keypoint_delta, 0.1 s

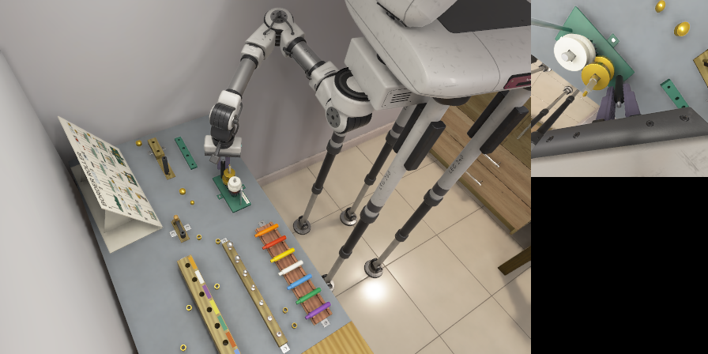R -47 981 752, 0 100 0, -100 0 -1, 15. Base. Camera 1056, 8 81 59, 100 -10 0

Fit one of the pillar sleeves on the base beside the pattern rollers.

R500500500515501500485501500 B500500500
